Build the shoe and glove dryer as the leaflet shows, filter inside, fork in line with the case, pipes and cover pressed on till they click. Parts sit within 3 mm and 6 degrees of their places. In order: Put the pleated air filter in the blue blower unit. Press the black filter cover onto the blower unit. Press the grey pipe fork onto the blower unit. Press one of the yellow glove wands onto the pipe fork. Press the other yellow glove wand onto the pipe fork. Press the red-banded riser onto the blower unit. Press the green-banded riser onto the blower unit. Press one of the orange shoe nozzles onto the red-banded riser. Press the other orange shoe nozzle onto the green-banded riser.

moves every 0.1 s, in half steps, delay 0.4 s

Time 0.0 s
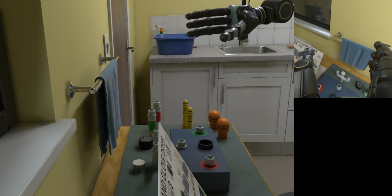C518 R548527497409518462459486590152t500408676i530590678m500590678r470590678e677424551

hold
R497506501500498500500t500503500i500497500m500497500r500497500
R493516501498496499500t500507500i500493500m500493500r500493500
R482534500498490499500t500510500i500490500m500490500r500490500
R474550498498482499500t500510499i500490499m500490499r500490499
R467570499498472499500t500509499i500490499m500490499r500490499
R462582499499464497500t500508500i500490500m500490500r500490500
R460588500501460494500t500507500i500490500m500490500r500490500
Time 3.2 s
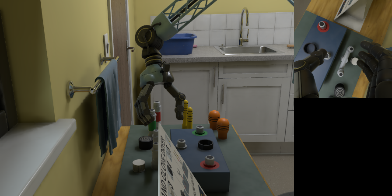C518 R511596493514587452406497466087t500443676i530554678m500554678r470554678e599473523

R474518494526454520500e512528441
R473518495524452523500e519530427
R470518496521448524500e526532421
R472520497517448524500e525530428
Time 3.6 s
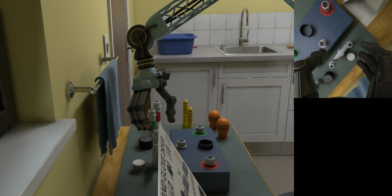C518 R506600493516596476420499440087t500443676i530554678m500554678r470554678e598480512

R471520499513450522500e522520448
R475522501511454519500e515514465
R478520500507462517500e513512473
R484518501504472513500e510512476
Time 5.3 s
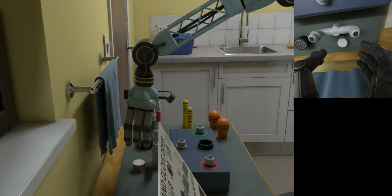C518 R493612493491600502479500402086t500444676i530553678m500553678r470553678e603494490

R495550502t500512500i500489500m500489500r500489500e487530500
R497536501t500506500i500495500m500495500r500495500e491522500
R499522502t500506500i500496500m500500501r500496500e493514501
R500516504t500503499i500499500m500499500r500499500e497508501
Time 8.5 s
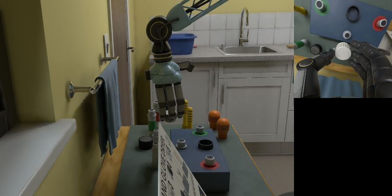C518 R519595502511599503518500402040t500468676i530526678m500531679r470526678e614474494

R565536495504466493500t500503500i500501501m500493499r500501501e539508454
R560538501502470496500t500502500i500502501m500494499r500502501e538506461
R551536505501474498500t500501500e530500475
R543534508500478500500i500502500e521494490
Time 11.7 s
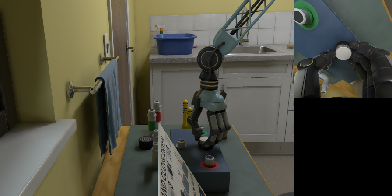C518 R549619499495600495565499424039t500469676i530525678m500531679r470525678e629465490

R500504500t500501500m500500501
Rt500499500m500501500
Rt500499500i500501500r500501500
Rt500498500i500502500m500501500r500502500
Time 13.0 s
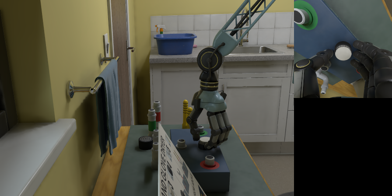C518 R549620499495600495565499424059t500458676i530536678m500541678r470536678e629465490

R444460539501482498500t500488500i500512500m500511500r500512500e474494534
R427472553500476500500t500489500i500511500m500510500r500510500
R418484566499474502500t500493500i500507500m500506500r500507500
R417494568499474502500
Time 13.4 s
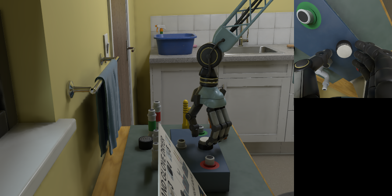C518 R548615500495600495567500425063t500456676i530541678m500542678r470541678e630463491

R418502570496476503500
R418510573496476503500
R420518574499478502500
R422522570501480503500
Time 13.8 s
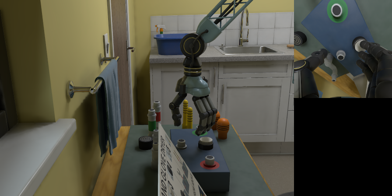C518 R534609509496600494577500436086t500445676i530553678m500554678r470553678e623463498

R422526566502484501500
R424526562503488499500e437554540
R428528553505492498500
R437528540507496499500
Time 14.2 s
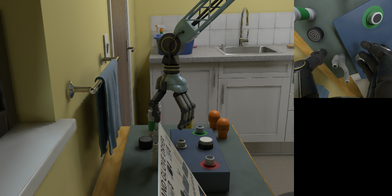C518 R518611524496600493587500450087t500444676i530554678m500555678r470554678e609470508

R450528524510500498500
R464526513510502498500
R479522505
R493516501
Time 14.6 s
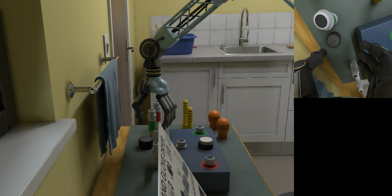C518 R503616536498600495591499459088t500444676i530554678m500555678r470554678e596481515

hold
hold
hold
hold
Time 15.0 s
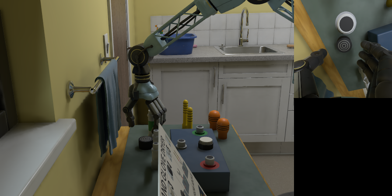C518 R495621540500600500591500459088t500444676i530554678m500555678r470554678e590491514

R500518500t500501500i500499500m500499500r500499500
R499536497t500505500i500495500m500495500r500495500
R501552498
R500554500t500505500i500495500m500495500r500495500
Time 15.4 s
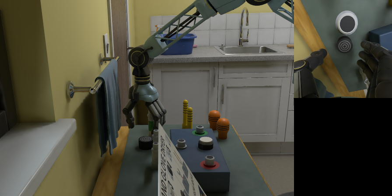C518 R495622540500600500591500458088t500444676i530554678m500555678r470554678e590492514

R500548500t500505500i500495500m500495500r500495500
R498540499t500505500i500495500m500495500r500495500
R500526500t500505500i500495500m500495500r500495500
R501516503t500505500i500495500m500495500r500495500
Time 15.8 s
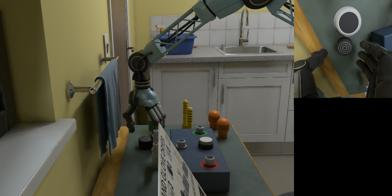C518 R494628539500600500591500458081t500447676i530551678m500551678r470551678e588495514

Rt500505500i500495500m500495500r500495500
R500504500t500505500i500495500m500495500r500495500
Rt500505500i500495500m500501500r500495500
Rt500505500i500495500m500502500r500495500
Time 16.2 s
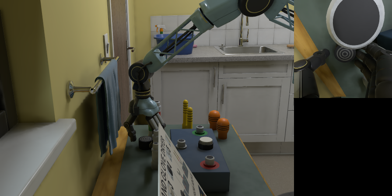C518 R494637539500600500591500459071t500452676i530546678m500546678r470546678e586501514

Rt500505500i500495500r500495500
Rt500505500i500495500r500495500
Rt500505500i500495500r500495500
Rt500505500i500495500r500495500
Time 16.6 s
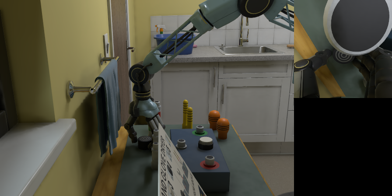C518 R494638540500600500591500458061t500457676i530540678m500542678r470540678e585501514

Rt500505500i500495500r500495500
Rt500505500i500495500r500495500
R500494500t500500499i500499500r500495500
R502486501t500499500r500495500
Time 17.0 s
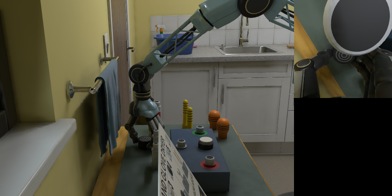C518 R494638540500600500591500458058t500462676i530534678m500544678r470534678e585501514

R504470500500504500500r500495500e510476503
R510454498499508502500r500495500
R520436496499518502500r500495500
R530428493497526501500t500501500r500499500
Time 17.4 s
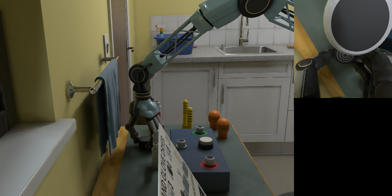C518 R494638540500600500591500458056t500465676i530532679m500544678r470529678e586501514

R535424488498534499500t500511497i500494498m500495499r500496498
R536428487498536499500t500523493i500488497m500488498r500491496
R537436480501538498500t500532488i500483495m500483497r500485494
R538444479501540498500t500529489i500483495
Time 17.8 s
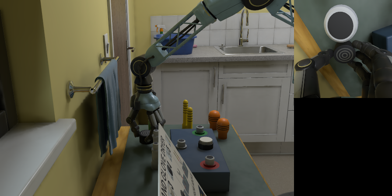C518 R497629539499600500588501453058t500463676i530532678m500544678r470524678e589494513

R536452478501540498500t500528489i500480494m500481497r500490497e539466471
R534460477501540498500i500479494r500493498e539472472
R535466475502538496500
R538474470502538496500
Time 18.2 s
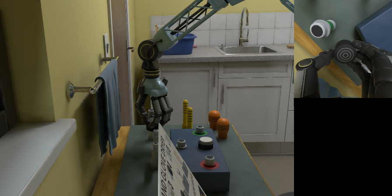C518 R504615537498600499574501433051t500468675i530531678m500543678r470519676e598483508

R534478468502538496500
R536484469501540498500
R537488467499538497500
R540492464499538497500
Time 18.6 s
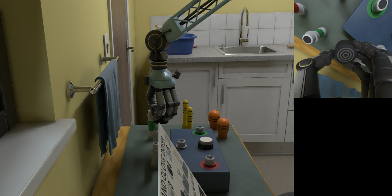C518 R511607532499600500552501415051t500469675i530531678m500543678r470517676e606477502

R539494463502538496500
R540500460502540496500
R543504459501540498500
R545506460498538499500
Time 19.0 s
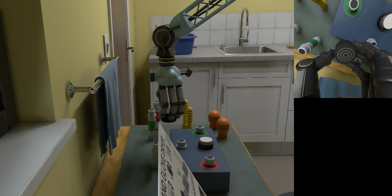C518 R518603525500600500527500404051t500469675i530531678m500543678r470517676e614475494

R548508459498538499500e538494470
R548510457500538500500e540494469
R550514458501538498500
R548514457500536500500m500480496r500494499
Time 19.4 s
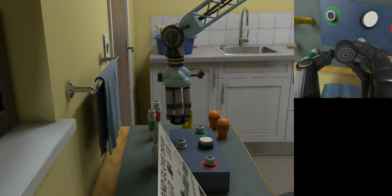C518 R526603517501600500500500400051t500469675i530531678m500543678r470517676e621475486

R547516461500532500500
R544514466502528501500
R536512473502524501500
R529514479499518502500
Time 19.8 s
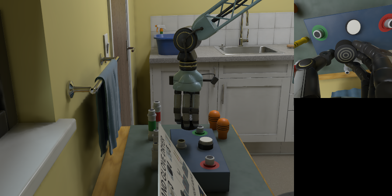C518 R536605509501600500473500404051t500469675i530531678m500543678r470517676e629474480

R521512486499512502500
R513510491500508500500
R504506496
hold
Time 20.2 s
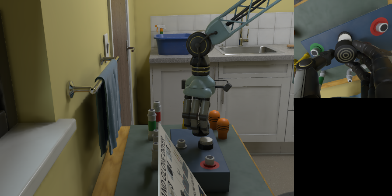C518 R545607502500600500454500411051t500469675i530531678m500543678r470517677e637475473

R500500500
hold
hold
R506504505497500510500
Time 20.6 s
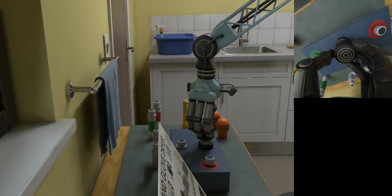C518 R548610500500600500448500415051t500469675i530531678m500543678r470517677e640475471

R511510510494500517500
R511512510
R504510506497500505500
R499518502
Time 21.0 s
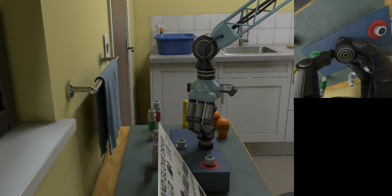C518 R548610500499600500448500415051t500469675i530531678m500543678r470517677e640475471

R502522501
R500526500
R500524500
R500514500
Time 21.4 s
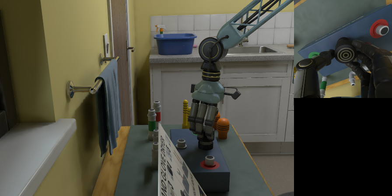C518 R549612501492600497448493415051t500469675i530531678m500543678r470517677e641472473

hold
hold
R500508500
R500516500
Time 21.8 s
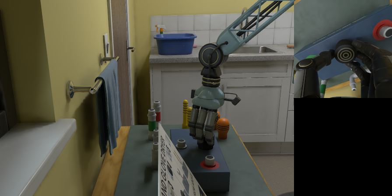C518 R549617501492600497448493415051t500469675i530531678m500543678r470517677e639475472

R499522502
R500522500
R500524500
R500530500t500528490i500481495m500482497r500489496
hold
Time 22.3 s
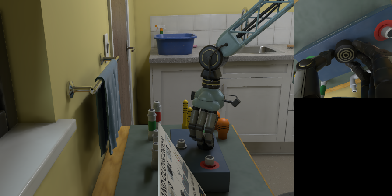C518 R549619501492600497448493415051t500469675i530531678m500543678r470517677e638476472

hold
R500510500
R500496500
R500494500
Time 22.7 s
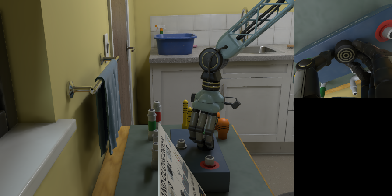C518 R549620501492600496448493415051t500469674i530531678m500543678r470517676e637476472

hold
hold
R500502500t500514496i500490498m500491499r500495498
R500506500t500500499i500499500m500499500r500499500
